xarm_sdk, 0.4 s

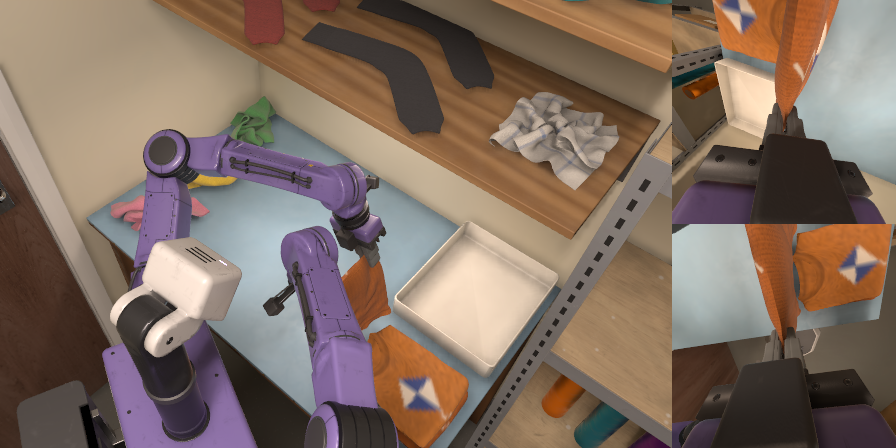R 340 141 255, 15 7 -99, 40 -92 0, 8. L 483 207 255, 27 -19 -94, -38 88 -29, 9. Base. Camera 70 -373 1189, 32 56 -76, 89 -45 4
right.set_servo_cartesian([339.8, 141.3, 255.0, 179.9, -9.7, 23.6])
right.set_gripper_position(75)
left.set_servo_cartesian([482.6, 207.1, 254.5, -163.1, 9.7, -153.7])
left.set_gripper_position(82)
base.move(0.0, 0.0, 0.0)

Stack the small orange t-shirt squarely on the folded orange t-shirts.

right.set_servo_cartesian([351.6, 110.8, 240.5, 179.9, -9.7, 23.1])
right.set_gripper_position(41)
left.set_servo_cartesian([495.2, 174.4, 240.5, -170.9, 10.1, -155.5])
left.set_gripper_position(48)
